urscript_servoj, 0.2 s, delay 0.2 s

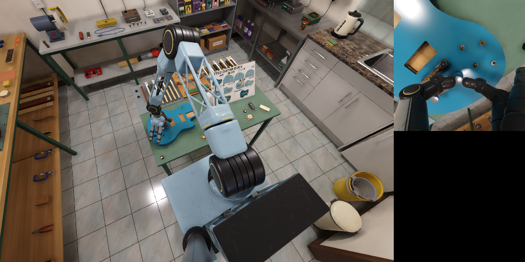R joints 8 69 23 101 -59 24 -76, 666 117 75, -2 2 -100, -68 73 3, 13, tips 0 -20 158, 30 122 159, 0 16 160, -30 123 159. Torso joints 824. Camera -2 172 1117, 43 -23 -87, -48 -88 0
servoj([0.1433, 1.2070, 0.4021, 1.7599, -1.0239, 0.4168, -1.3203])
rq_move(234)
set_thumb([0.000, -0.020, 0.158])
set_index([0.030, 0.122, 0.159])
set_middle([0.000, 0.016, 0.160])
set_ring([-0.030, 0.123, 0.159])
set_torso([0.824])

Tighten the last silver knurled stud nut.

servoj([0.1146, 1.1954, 0.3631, 1.7640, -0.9690, 0.3793, -1.0991])
rq_move(240)
set_thumb([0.000, -0.019, 0.157])
set_index([0.030, 0.115, 0.165])
set_middle([0.000, 0.014, 0.159])
set_ring([-0.030, 0.117, 0.163])
